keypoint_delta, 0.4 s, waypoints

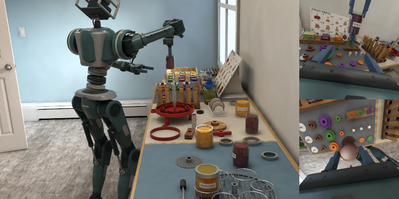R 121 413 2484, -1 100 -1, -3 -1 -100, 60. L -33 527 2567, 90 9 -42, -43 0 -91, 98. Base. Camera 699, -1 28 96, 100 5 0

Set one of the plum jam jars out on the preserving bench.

R494554540501500491502501511 L576499485500501501499501501 B500500500
